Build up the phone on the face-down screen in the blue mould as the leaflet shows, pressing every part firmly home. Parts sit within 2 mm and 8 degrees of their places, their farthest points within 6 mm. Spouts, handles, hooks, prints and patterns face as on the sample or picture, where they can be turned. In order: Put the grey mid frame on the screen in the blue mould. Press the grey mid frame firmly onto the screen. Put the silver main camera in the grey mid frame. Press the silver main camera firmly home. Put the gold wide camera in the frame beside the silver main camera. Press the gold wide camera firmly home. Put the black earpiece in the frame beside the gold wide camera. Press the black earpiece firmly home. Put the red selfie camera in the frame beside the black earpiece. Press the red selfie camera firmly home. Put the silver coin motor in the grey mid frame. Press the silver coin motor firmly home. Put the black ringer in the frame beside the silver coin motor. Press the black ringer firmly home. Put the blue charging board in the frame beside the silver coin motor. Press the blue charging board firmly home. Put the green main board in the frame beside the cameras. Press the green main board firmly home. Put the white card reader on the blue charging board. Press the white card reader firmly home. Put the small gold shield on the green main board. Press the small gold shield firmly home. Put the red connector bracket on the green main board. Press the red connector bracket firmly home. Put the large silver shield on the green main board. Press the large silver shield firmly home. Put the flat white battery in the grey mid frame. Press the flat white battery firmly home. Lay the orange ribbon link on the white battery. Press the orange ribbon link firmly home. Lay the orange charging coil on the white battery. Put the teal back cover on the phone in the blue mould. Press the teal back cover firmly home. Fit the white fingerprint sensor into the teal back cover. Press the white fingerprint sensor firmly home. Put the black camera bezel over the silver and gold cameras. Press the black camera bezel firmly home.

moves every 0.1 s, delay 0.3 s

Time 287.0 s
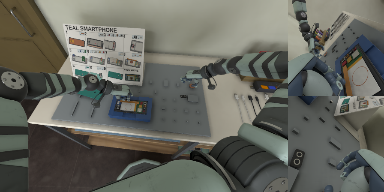C557 R565647363500600500411500545022t513515591i513563592m506537562r492534555e601552301 L481641334529596503405529492000t518463567i515461604m505464563r492466556e424554289 E482557

hold
hold
hold
hold
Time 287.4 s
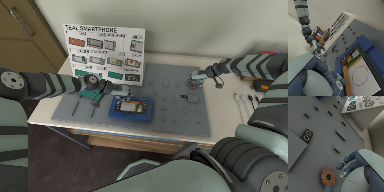C557 R571651365500600500407500536022t513515591i513563592m506537562r492534555e599557304 L481641334529596503405529492000t518463567i515461604m505464563r492466556e424554288 E482557

hold
R499499499 L499500499
R498499499
hold
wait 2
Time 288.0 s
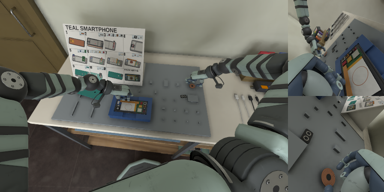C557 R571651365500600500407500536022t513515591i513563592m506537562r492534555e599557304 L481641334529596503405529492000t518463567i515461604m505464563r492466556e424554288 E482557

L499502498
L499505498
L499507499
R499499498 L499507499
R499501497 L499507498
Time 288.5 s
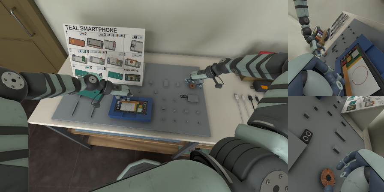C557 R571651365500600500407500536022t513515591i513563592m506537562r492534555e599557304 L481641334529596503405529492000t518463567i515461604m505464563r492466556e424555289 E482557

R499503496 L498510498
R499504497 L498512498
R499503499 L498513498i499498501
R500502500 L498515498
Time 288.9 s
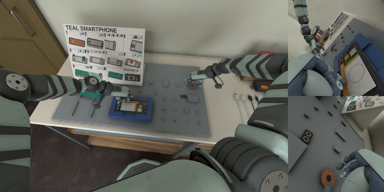C557 R571652365500600500407500536022t513515591i513563592m506537562r492534555e599557305 L481643335529596504405529492000t518463567i515462604m505464563r492466556e424557290 E482557

L498517498
R499501501 Li499497501
Li499496501
hold
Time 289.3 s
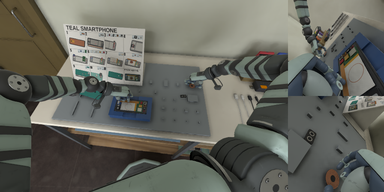C557 R571653365500600500407500536022t513515591i513563592m506537562r492534555e599558306 L481643336530595504405530492000t518463567i515462604m505464563r492466556e424558291 E482557

hold
hold
hold
hold
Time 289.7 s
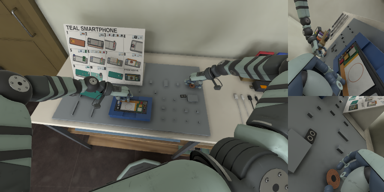C557 R571654365500600500407500536022t513515591i513563592m506537562r492534555e599558307 L481643336530595504405531492000t518463568i515462604m505464563r492466556e424558291 E482557

R499500502 Li499495502
hold
Li499494502
hold
Li499494502
Rt501504500i501496500 L499514498
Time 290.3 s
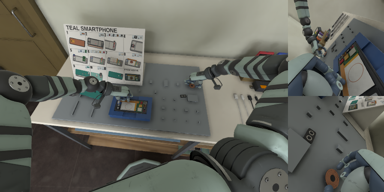C557 R571653366500600500407500536022t513515591i513563592m506537562r492534555e599559307 L481643336530595504405531492000t518463568i515461604m505464563r492466556e424558291 E482557

Rt501505500i501495500 L499509498
Ri501495500 L500504498
Rt500503500i500495500 L501499498
Rt500499499i500498499 L501494499e498495498
Rt500502498i500496498m500500498r500500498 L501490500
Rm500500497 L499490502i500503499
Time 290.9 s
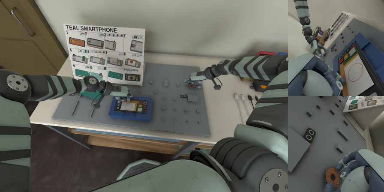C557 R571654365500600500407500536017t514519591i514560592m506537562r492534555e599558306 L481643335529595503405530492000t518463567i514459605m505464563r492466556e424557290 E482557

Rt500505499r500500497 L499493504i501504499
Ri501495499m500500497 L499495505
Rr500500498
Rm500500497r500500498
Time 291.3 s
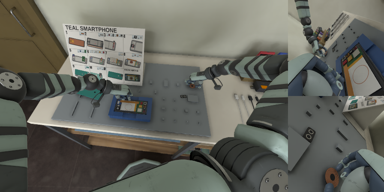C557 R571654364500600500407500536017t514518590i514559591m506537561r492534554e599558305 L481640335529596503405529491000t518463567i514456606m505464563r492466556e423555288 E482557

Li500501500
Rm500500497r500500498
hold
L499500499
